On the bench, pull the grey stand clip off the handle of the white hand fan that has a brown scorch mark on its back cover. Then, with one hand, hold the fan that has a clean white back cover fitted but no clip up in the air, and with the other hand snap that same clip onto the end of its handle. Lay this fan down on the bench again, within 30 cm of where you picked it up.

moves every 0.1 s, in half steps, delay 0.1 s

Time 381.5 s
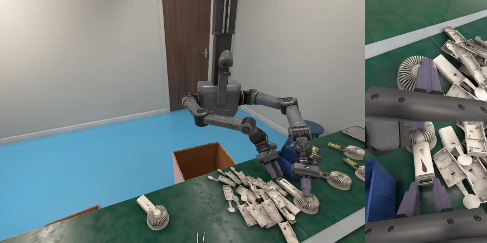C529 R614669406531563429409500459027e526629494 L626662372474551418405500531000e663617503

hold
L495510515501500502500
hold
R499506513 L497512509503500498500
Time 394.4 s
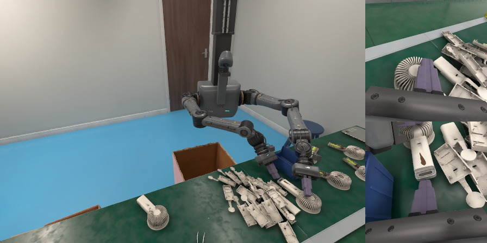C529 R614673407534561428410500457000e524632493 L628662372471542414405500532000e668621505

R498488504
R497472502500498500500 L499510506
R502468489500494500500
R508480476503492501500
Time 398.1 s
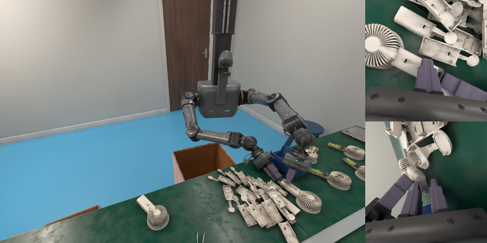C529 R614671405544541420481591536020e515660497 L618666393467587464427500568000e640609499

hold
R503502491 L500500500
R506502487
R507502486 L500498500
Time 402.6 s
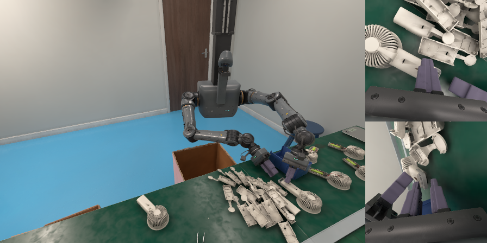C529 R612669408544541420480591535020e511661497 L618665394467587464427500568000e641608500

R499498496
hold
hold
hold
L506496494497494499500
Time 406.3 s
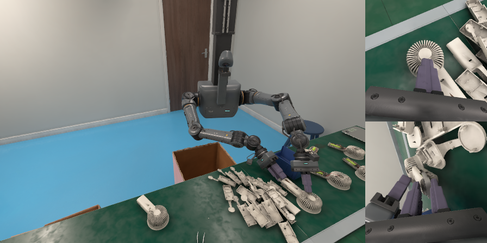C529 R617666400544541420480591536020e519656496 L632663378498573431404517521000e650609501

hold
hold
hold
hold
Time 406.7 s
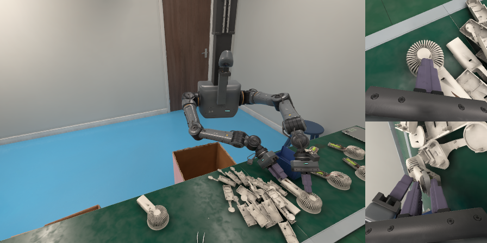C529 R617666400544540420481592535020e519656496 L632663378498573431404517521000e650609501

hold
hold
L496560519
L498548516
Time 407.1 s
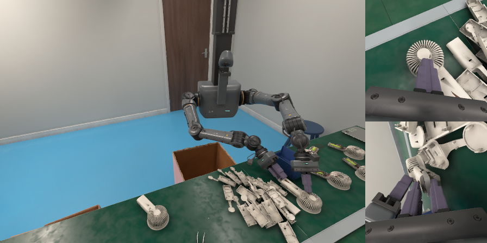C529 R617667400544540420481592535020e519656496 L632663378498573432404517521000e649609501

R496504512 L498536511
R497502509501500502496 L497526507
R500500507 L498520504
L499514503
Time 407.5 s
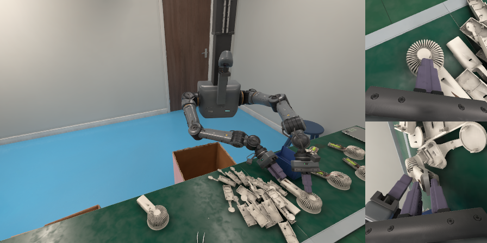C529 R616667401544541420480591535020e520656496 L632663378498575434404517521000e643611499

hold
R498502501500500500496
hold
R498502501500500500497
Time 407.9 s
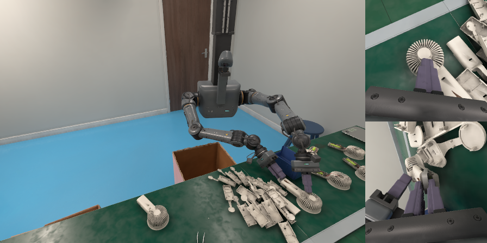C529 R616666401544541420480591535012e520656496 L632663378498576435404517522000e642611499

R499502503
R499502503502500499497
hold
R501502502500500500500
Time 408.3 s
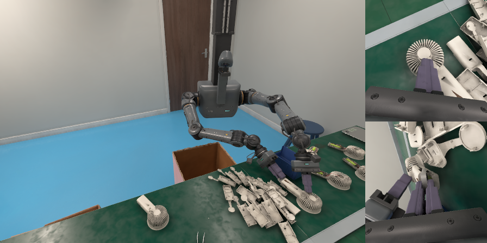C529 R616666401544541420480591536008e520656496 L632663378498576435404517522000e642611499

hold
R503502505
R504502509
R505502511
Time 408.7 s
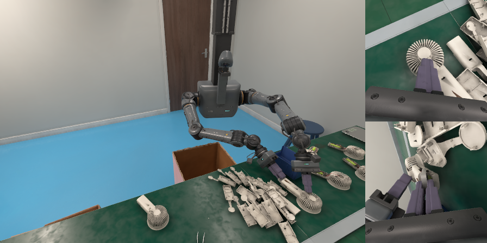C529 R617666401544541420480591536008e520656496 L632663378498576435404517522000e642611499

R504504509
hold
hold
hold
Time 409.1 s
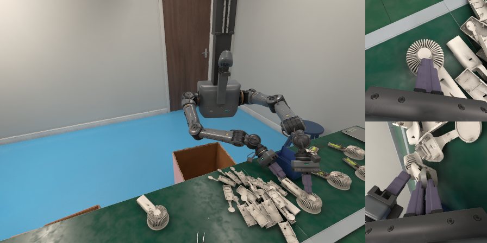C529 R618667403544541420480591536008e520657497 L632663378498576435404517522000e642611499

hold
hold
R501502504
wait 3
R497502507
R493502512
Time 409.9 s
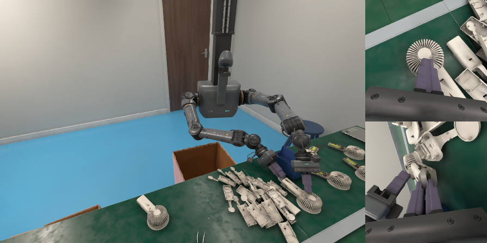C529 R618667404544541420480591536008e519657497 L632663378498576435404517522000e642611499

R491502515
R491500515
hold
R498502504
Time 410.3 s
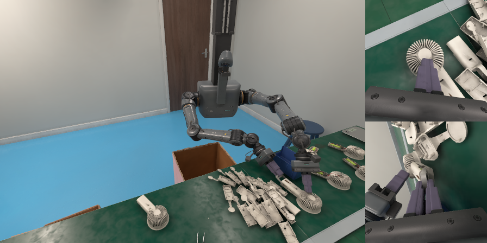C529 R616667406544541420480591536008e517658497 L632663378498576435404517522000e642611499

hold
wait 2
R499504503
R499506506
R495506511
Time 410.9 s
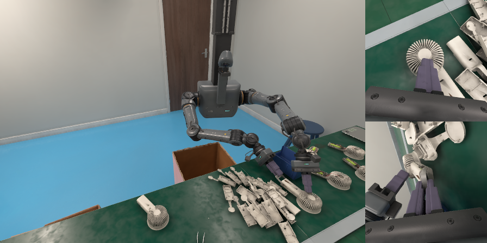C529 R616667406544541420480591536008e516659497 L632663378498576435404517522000e642611499

R493502514 L499512503
R490500518 L500504500
R487500520 L498494501503500501500
R483496521 L493486507504500499500
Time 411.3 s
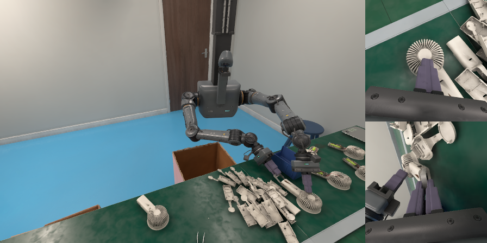C529 R614668410544541420480591536008e513661497 L632663378498577436404516522000e640611498

R482490519 L484482515507500500500
R480488518 L475492524512500500500
R482486517 L471504529516500499500
R486488512 L471514529514500500500
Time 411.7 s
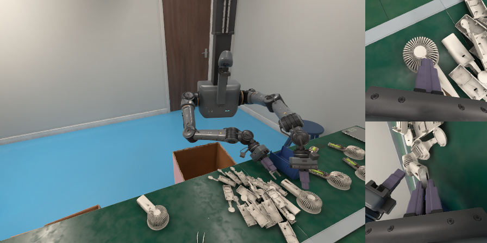C529 R610666414544541420480591536008e508663498 L628661382499581441404515523000e635609499

R490490507 L476518525512500500500
L488510515
hold
hold
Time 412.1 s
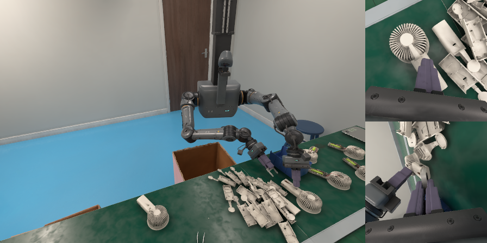C529 R608664415544541420480591536008e508663498 L624663387499585447404514524000e634609499

hold
hold
hold
L500508500
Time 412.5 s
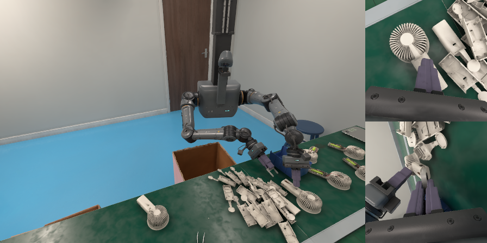C529 R608664415544541420480591536008e508663498 L624663386499585447404514524000e634609499

R500500500 L500516500
L500518500
L498518501
L499518503
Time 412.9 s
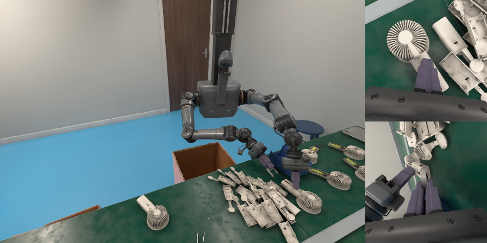C529 R608664415544541420480591536008e508663498 L624666387499584446404514524000e636610498

L501522504
L500530507
L498538508
hold
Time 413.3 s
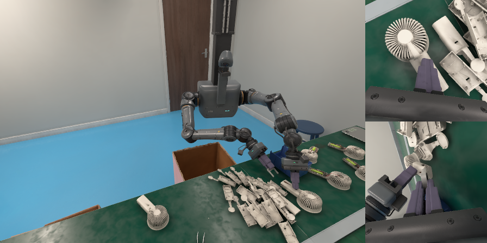C529 R609664415544541420480591536008e507663498 L624667387499584445404514524000e639609499

L498536508
hold
hold
L501522504
R497498507 L499504503
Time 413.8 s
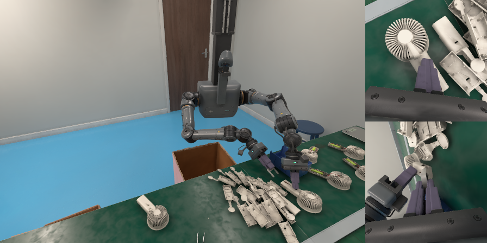C529 R609664415544541420480591536008e507663498 L624667387498584446404514524000e639609499

R492476513 L498476501
R489456517e494484494 L497450502
R494466509e487462487 L497454499
R497486499e478442481
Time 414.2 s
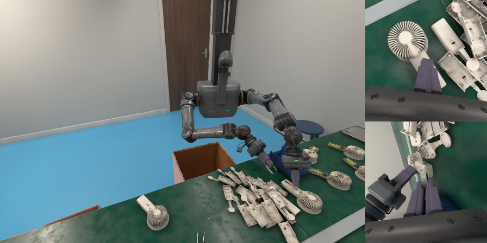C529 R607658418544541420480591536008e506659497 L623660387499584447404514524000e633607499

R499500498e478436481
Re480434484
Re484428487
Re489426491
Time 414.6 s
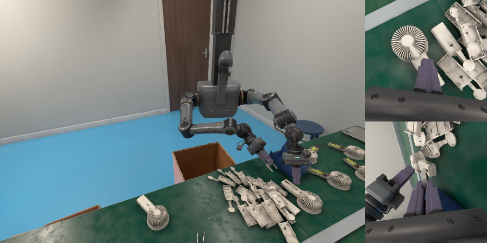C529 R607657417544541420480591536008e502644493 L623659387499585447404514524000e633607499

Re492424491
Re497424499
Re503426498
Re507426503
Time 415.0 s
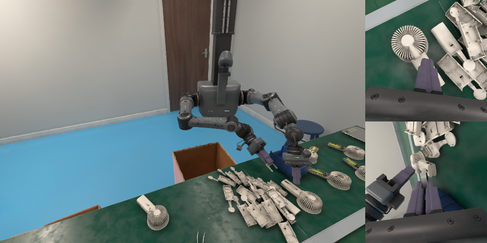C529 R607657417544541420480591536008e501628492 L623659387499585447404514524000e633607499

Re512426507
R501494502e514428510 L500496500500500500540
R493466514e500436512 L496468508498500501540
R483436528e482448512 L492440517496502505540
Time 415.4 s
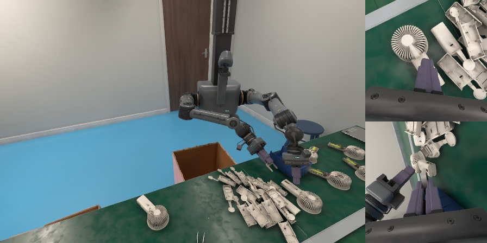C529 R607656418544541420480591536008e502612494 L623659387499585447404514524000e634605500

R480430539503502501500 L492448527491504508540
R485442546504502502500 L490470535486506512540e621478531
R487450557505502504500 L490482543481508515540
R487450568508504504500 L489490545478508517540
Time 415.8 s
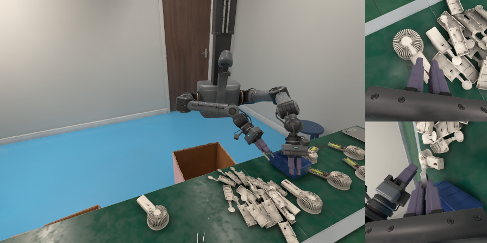C529 R602642427543543420480590538008e498604497 L621648394491579439404509526029e657599506

R485452575508504504500e499456517 L486500548478508517540
R484456570508504504500e502452521 L486504545481508515540
R487462561507504503500e503452522 L486504538484508513529
R491472549505502504500e503460519 L490504528488506510500
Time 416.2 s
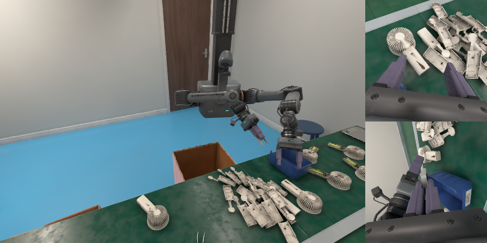C529 R599632442540548422479588543008e498594501 L619648404479567429405503530087e677604515

R493480533 L494502520491504508500
R498490516503502501500 L498502511
hold
hold
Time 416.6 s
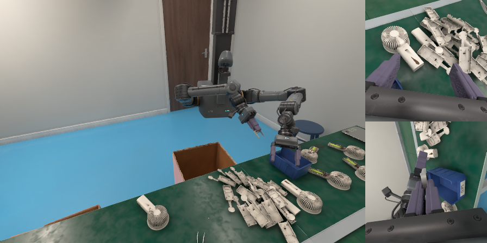C529 R598628448538550422478587545008e498591503 L617648407474562426405500533094e681606518

hold
hold
hold
R502500499
hold
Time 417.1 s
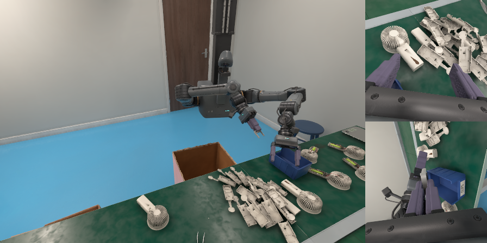C529 R598628448538550422478586545008e498591503 L618648407474562426405500533094e681606518

hold
hold
B500499500
B500496501
B501491502
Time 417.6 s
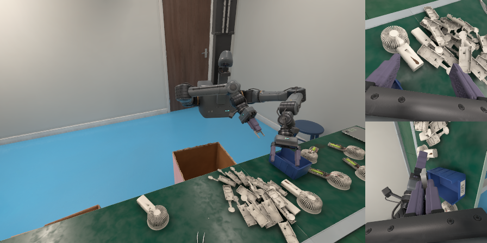C529 R598628448538550422478587545008e498591503 L617648407474562426405500533094e681606518

B503485503
B504480504
L496500498498500501500 B504475506
L497500499 B505470507
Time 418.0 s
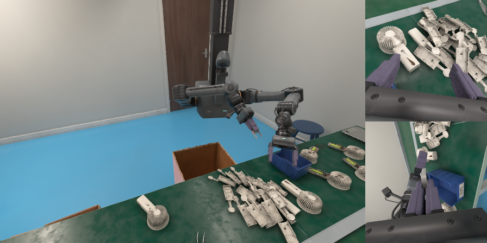C529 R591628446539550423478587545008e491591500 L611648406475561425405500531094e674606518

B506465508
B506460509
B507455510
B508452511
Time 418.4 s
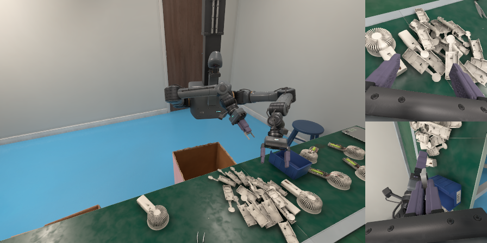C529 R578628444541550424477587544008e476591494 L599648404477561424404500529094e658606517

B509448511
B509444512
B510441513
B510438514
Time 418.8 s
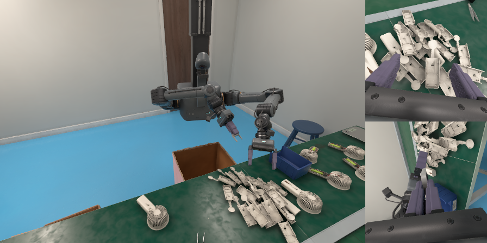C529 R559628439544550426475587543008e455591486 L582648400480561424403500525094e637606516

B511436515
B512434515
B512432515
B512430516
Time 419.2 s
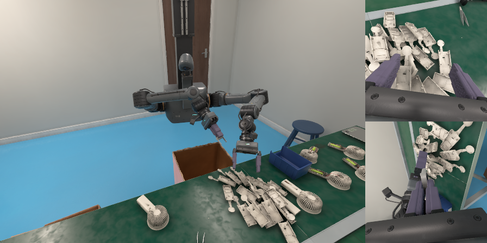C529 R540628434547550427473586542008e431591475 L564648396483561423402500521094e611606513

B512429516
B512428516
B512428516
B512429516
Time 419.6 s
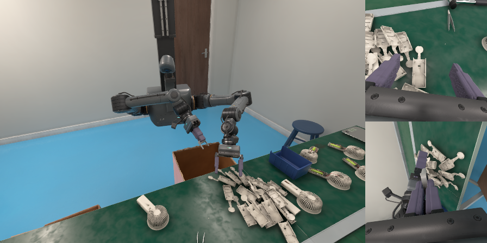C529 R516628426550550430471586541008e405591461 L542648389487561422401500516094e583606508

B512429516
B512430516
B512431516
B512433515
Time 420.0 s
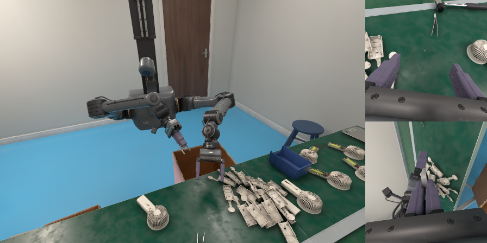C529 R493628417554550432469586539008e381591447 L520648381491561421401500511094e556606503

B511435514
B510437514
B510440514
B510444513
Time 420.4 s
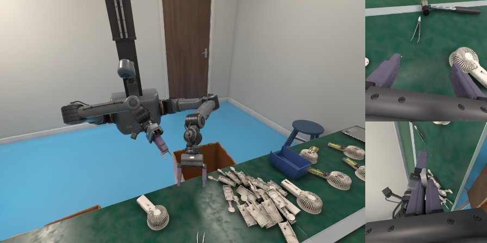C529 R472628408557550435467587538008e359591433 L501648373494561421400500507094e532606496

B509448512
B508451511
B507455510
B506459509
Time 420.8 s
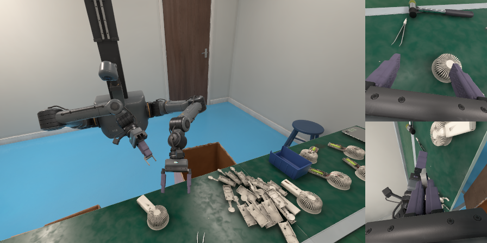C529 R456628399559550437466587537008e343591421 L486648366497561421400500503094e513606491

B506464508
B505469507
B504474506
B504479505
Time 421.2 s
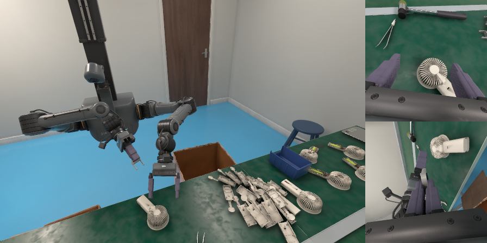C529 R445628394561550438465587536008e332591414 L476648361499561421400500501094e501606487

B503484503
B502489502
hold
hold
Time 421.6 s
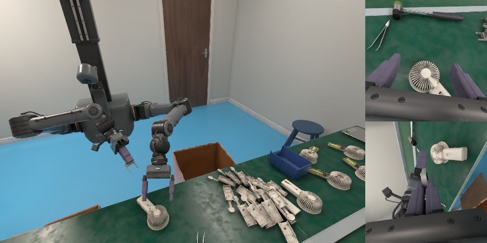C529 R440628391561550439465586536008e329591411 L472648359500561421400500500094e497606485

hold
hold
hold
hold
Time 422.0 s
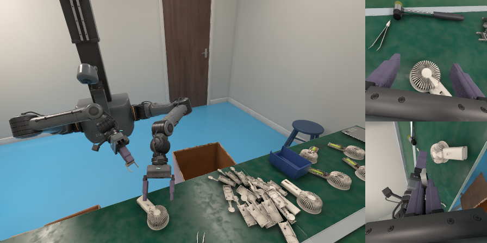C529 R441628392561550439465587536008e329591411 L473648360500561421400500500094e497606485

hold
hold
L500504500
L496522493
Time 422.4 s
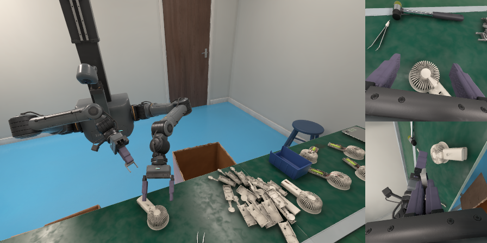C529 R441628391561550439465587536008e329591411 L473649359500561421400500500094e497606485

L494546487500498500500
L492562484
L492566484500498500500
L494564487
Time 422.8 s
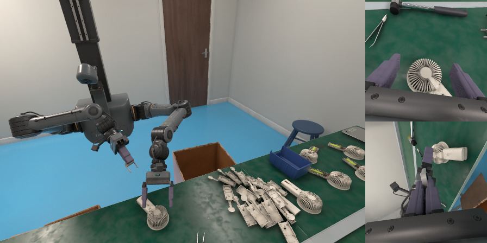C529 R441628391561550439465586536008e329591411 L471659357501561421400500499094e496612481

L496556493
L499544498
L500532500
hold
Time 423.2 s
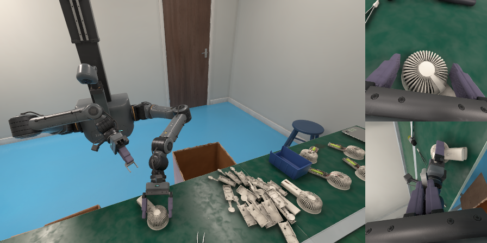C529 R441628391561550439465587536008e329591411 L470671355501561421400500499094e496617479

L503504501
hold
L501502502
L501502502502500499460
L501502502502500499460
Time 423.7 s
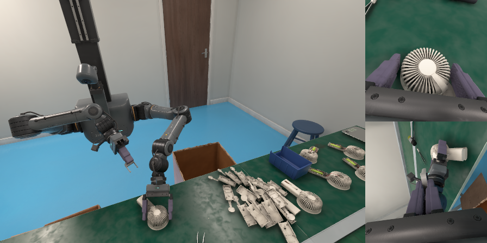C529 R441628391561550439465587536008e329591411 L470671355501561421400500498094e496617479

L501502502500500500460
hold
hold
L501502502501500497460
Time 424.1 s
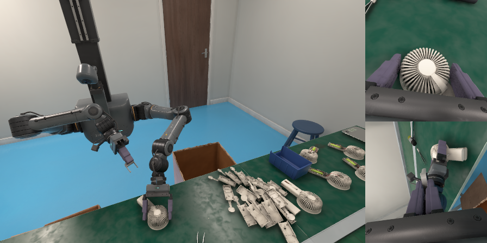C529 R441628391561550439465587536008e329591411 L470671355501561421400499498082e497617479

L501502502501500497490
L501502502500500500490
L501502502500500500490
L501502502
